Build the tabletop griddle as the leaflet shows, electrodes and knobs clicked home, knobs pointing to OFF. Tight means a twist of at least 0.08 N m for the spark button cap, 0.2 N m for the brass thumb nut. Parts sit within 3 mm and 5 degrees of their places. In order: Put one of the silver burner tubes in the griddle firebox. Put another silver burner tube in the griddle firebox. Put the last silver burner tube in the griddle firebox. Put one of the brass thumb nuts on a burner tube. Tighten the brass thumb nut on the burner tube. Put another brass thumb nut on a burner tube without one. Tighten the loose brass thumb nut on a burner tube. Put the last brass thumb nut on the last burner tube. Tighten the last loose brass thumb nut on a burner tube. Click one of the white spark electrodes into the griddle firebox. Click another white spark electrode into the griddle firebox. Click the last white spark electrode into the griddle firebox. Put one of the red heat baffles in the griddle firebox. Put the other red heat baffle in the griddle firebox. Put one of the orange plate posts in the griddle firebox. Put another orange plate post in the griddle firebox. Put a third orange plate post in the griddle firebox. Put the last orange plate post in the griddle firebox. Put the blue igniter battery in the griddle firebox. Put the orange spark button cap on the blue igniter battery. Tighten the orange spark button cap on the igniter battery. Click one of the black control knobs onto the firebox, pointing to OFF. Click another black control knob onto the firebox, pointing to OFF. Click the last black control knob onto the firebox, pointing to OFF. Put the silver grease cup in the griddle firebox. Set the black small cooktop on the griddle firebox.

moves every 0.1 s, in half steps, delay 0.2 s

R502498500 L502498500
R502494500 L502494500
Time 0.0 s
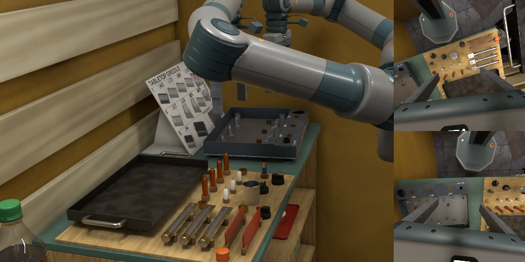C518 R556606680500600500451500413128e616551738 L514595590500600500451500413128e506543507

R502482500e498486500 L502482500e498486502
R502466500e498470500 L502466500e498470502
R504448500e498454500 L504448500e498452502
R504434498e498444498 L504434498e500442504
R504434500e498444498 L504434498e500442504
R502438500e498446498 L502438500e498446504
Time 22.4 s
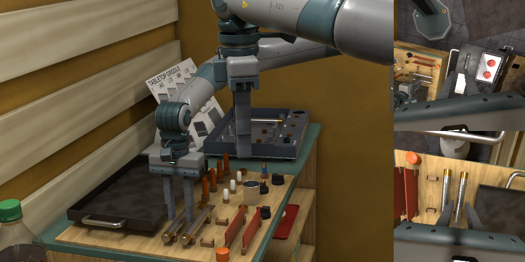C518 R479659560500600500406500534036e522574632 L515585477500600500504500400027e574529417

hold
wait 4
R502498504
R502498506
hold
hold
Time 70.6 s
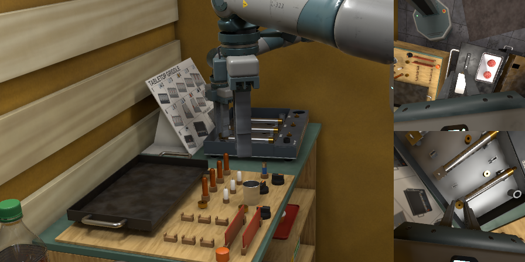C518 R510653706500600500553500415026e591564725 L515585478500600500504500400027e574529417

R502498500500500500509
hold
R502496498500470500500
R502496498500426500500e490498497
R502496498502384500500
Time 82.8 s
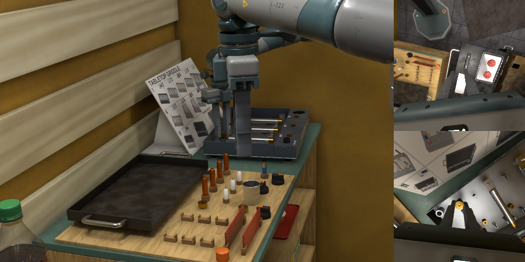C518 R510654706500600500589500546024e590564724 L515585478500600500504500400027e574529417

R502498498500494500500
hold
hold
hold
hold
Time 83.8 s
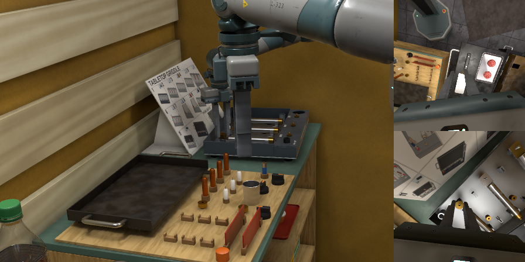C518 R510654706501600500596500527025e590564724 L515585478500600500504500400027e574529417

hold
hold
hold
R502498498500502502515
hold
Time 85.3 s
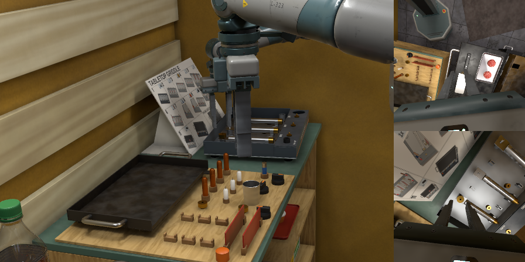C518 R509641701500600500598500520040e590561725 L515584478500600499504499400027e574529417

R480474327500432500500e408502457
R482488323500412500500
R481494321500398500500
R482494323500392500500
R479496321500388500500
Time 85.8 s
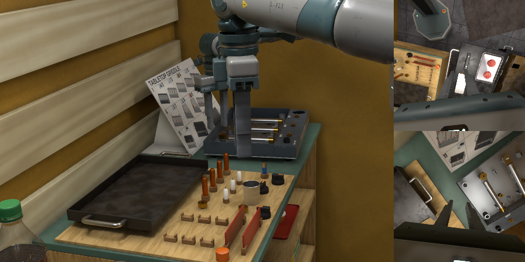C518 R505636668500600500579500561040e574562717 L515585478500600499504499400027e574529417

R479498321500388500500e387510413
R479498321500388500500e386510401
R481498321500388500500e389508393
R481498321498390500500e392506382
R481500321498394500500e397506374
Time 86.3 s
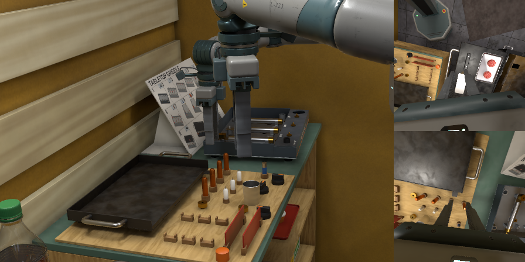C518 R500635632500600501513499599040e552564700 L515585478500600499504499400027e574529417

R482508325498404500500e405508367
R482520329500420500500
R484540347500442500500
R488562377498466502500
R493576416498482502500
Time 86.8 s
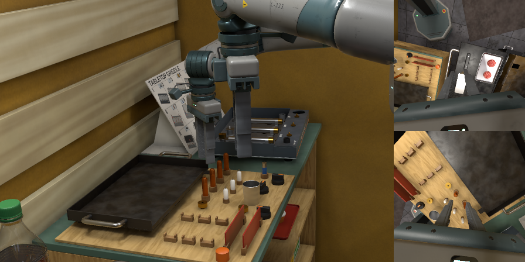C518 R496638598500600501452499588040e533566674 L515585477500600500504500400027e574529417

R496580456
R501570482
R500552498
R502532500
hold
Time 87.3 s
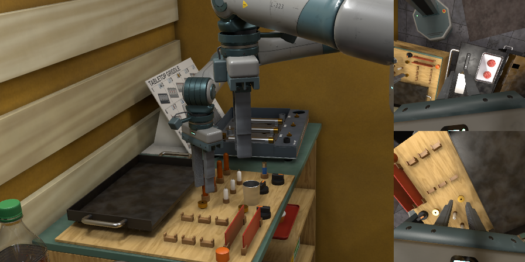C518 R495652587500600501445500584040e530574664 L515585477500600500504500400027e574529417

R502506502
hold
hold
hold
hold
hold
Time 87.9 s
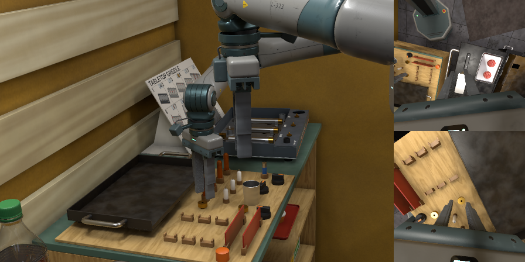C518 R494655587499600500446499584040e530576664 L515585477500600500504500400027e574529417

R502498504
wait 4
R498506502
R494514504
R490528505
R490534505
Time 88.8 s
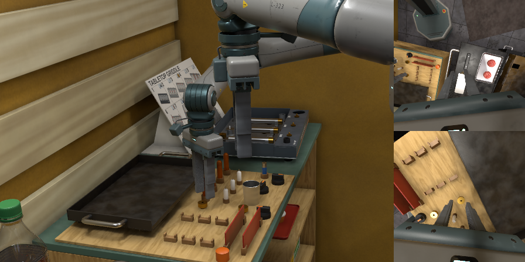C518 R494655587499600500446500584040e530576664 L515585477500600500504500400027e574529417

R494534502
R496526502
hold
R502506502
hold
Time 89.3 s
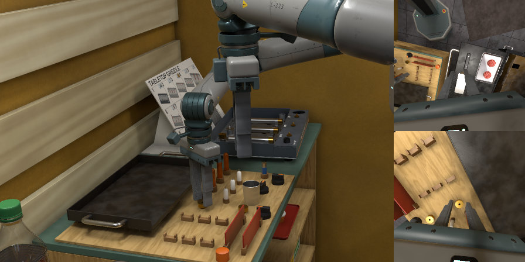C518 R492661588500600500446500584040e530579663 L515585477500600500504500400027e574529417

hold
hold
R502498502500500500460
hold
hold
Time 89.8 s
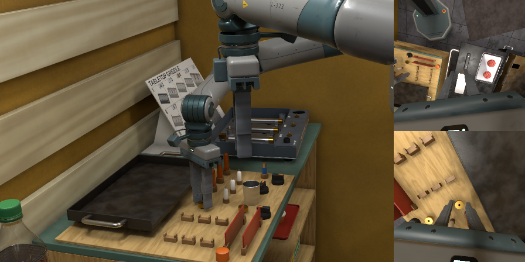C518 R493662588499600500446499584032e530579663 L515585477500600500504500400027e574529417

hold
R502496502
R502484502
R502466502
R502434502
R503406508
R507380534
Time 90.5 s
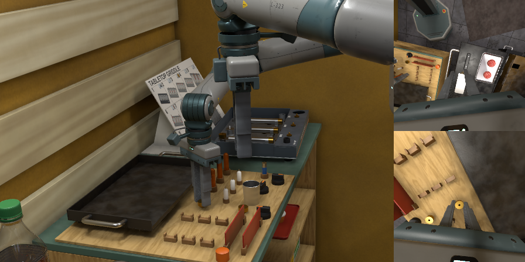C518 R493659588499600500446500584026e530577663 L515585477500600500504500400027e574529417

R513370565500498498500
R521390607500494498500e536434593
R525418640500486498500e556444616
R529452662500476498500
R532474674500466498500
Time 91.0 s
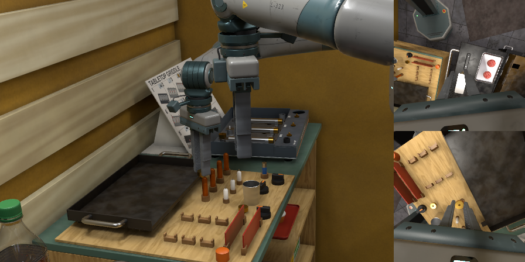C518 R494637598499600500444500583026e534565677 L515585477500600500504500400027e574529417

R532488676500456498500
R532494678502448500500
R534498678502444500500
R534498678502442500500
R534498676500442500500e612484589
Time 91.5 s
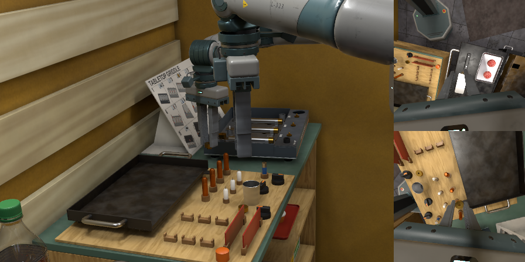C518 R499633629500600499427500568026e550562698 L515585478500600500504500400027e574529417

R532498676500442500500
R532498676500442500500
R532498676502442500500
R534498676502442500500
R532498676502442500500
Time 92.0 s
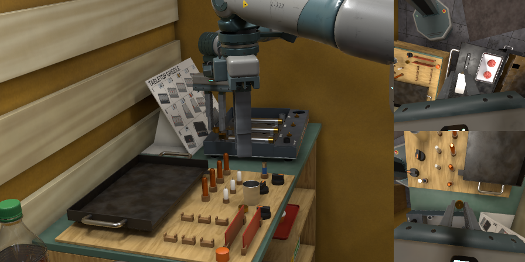C518 R506633667500600499405500530026e578559719 L515585478500600500504500400027e574529417

R534498676502442500500
R532500676502444500500
R532506674502450500500
R532514670502460500500
R531530654502470500500
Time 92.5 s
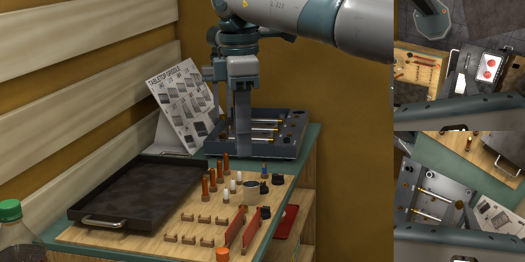C518 R513633703500600499400500491026e596558727 L515585478500600500504500400027e574529417

R527546634502480500500
R520558597
R513564563e498504500
R507556532
R503540514502498502500
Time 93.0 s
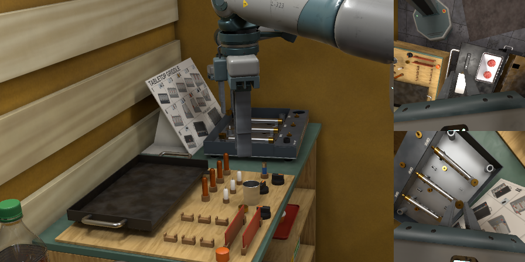C518 R517640729501600499403500475026e601558728 L515585478500600500504500400027e574529417

R502522504
hold
hold
hold
hold
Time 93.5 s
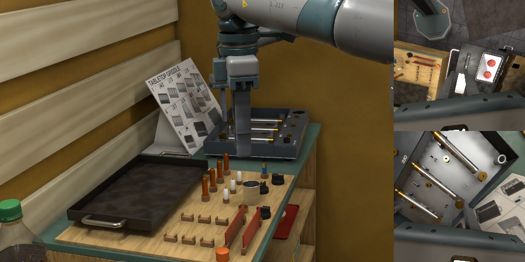C518 R518648733500600500404500473026e601559728 L515585478500600499504499400027e574529418

hold
hold
R502496494
hold
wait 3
R502498498
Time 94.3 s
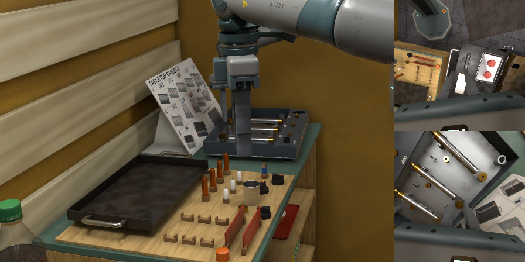C518 R518648733500600500404500474026e601559728 L515585478500600499504499400027e574529418

R502502498
R502506498
R502510498
R502510498
R500510498
R500510498
R502510498
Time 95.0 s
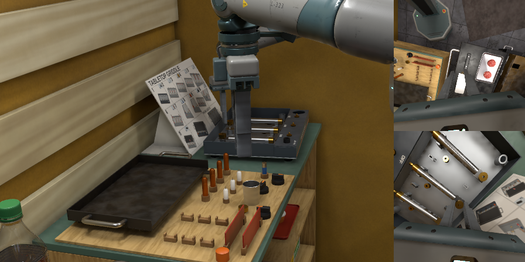C518 R518651733500600500404500474026e600560728 L515585478500600499504499400027e574529418

R502510498
hold
hold
hold
R504498496500548500500
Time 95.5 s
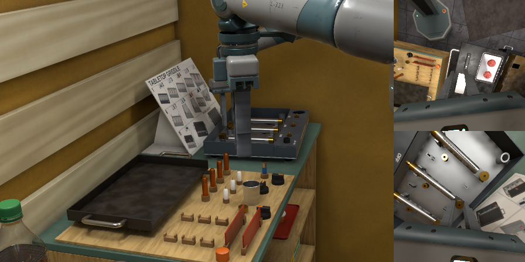C518 R518653733500600500404500474026e599560728 L515585478500600499504499400027e574529418

R504498496500594500500
R504496496500632500500
R504496496500648500500
R504496496500652500500
R504496496500654500500
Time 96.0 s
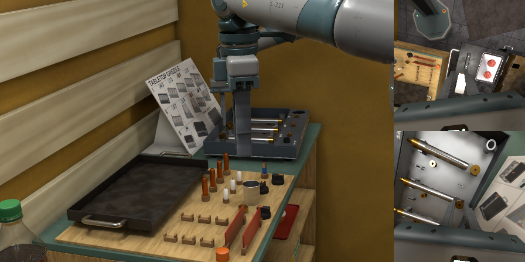C518 R518653733500600500402500521026e600560728 L515585478500600499504499400027e574529418

R504496496500656500500
R504496496500656500500
R504496496500656500500e494496498
R504496496500654500500
R504496496500654500500
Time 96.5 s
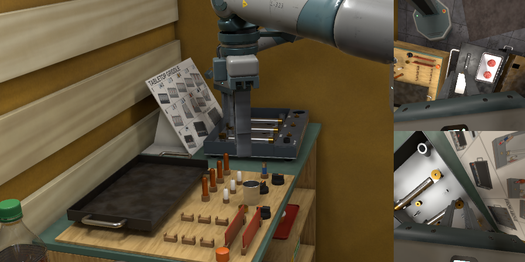C518 R518653733500600500460500592026e600561728 L515585478500600499504499400027e574529417

R504496496500654500500
R502496496500656500500
R504496496500656500500
R504496496500656500500
R504496498500656500500
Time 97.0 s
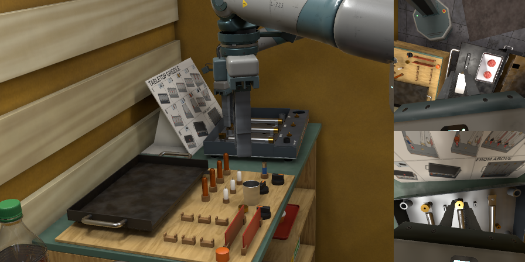C518 R518653733500600500569500573026e600561728 L515585478500600499504499400027e574529417

R504496498500656500500
R504496498500654500500e490498499
R504496498500654500500
R502496498500654500500
R504496498500652500500
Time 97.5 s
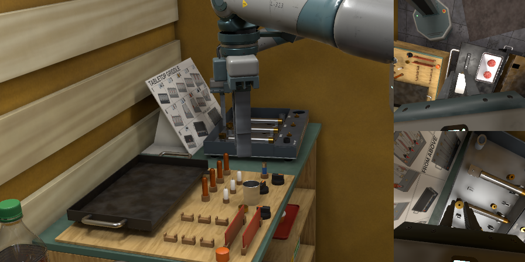C518 R518653733500600500597500476026e600560728 L515585478500600499504499400027e574529417

R504496498500638500500
R504496498500614500500
R504496498500576500500
hold
hold
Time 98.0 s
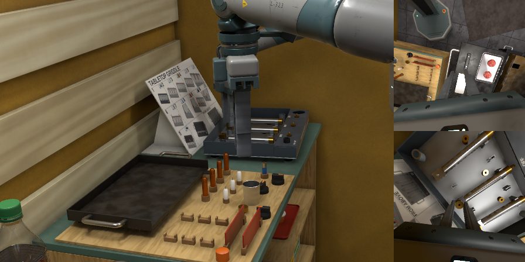C518 R518653733500600500538500407026e600561728 L515585478500600499504499400027e574529417

hold
hold
hold
R504496496500500500510
R504496496500500500509
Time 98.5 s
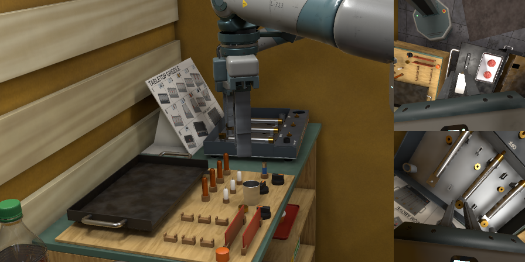C518 R518653733500600500527500404026e600561728 L515585478500600499504499400027e574529417

hold
hold
R500498500500474500500
R500498500500430500500
R502498500500388500500
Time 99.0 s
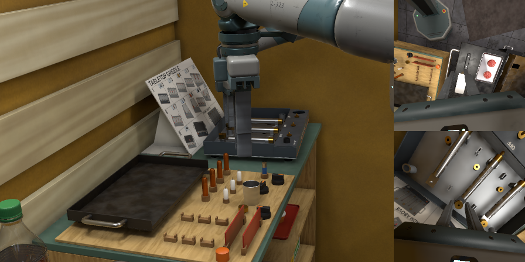C518 R518653732500600500527500404035e600561728 L515585478500600500504500400027e574529417

R502496498500362500500
R504496498500352500500e492498499
R504498498500350500500
R502498500500348500500
R502498500500348502500
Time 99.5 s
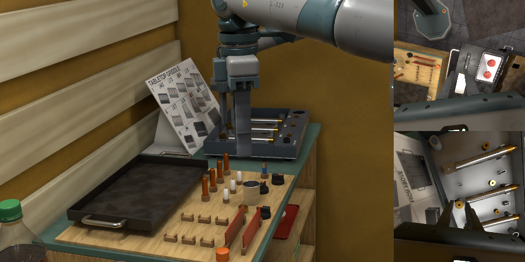C518 R518653732500600500587499451035e599561727 L515585478500600499504499400027e574529417

R502498500500348502500
R502496498500348502500
R502496498500348500500
R502496498500348500500e490498499
R502498498500348500500
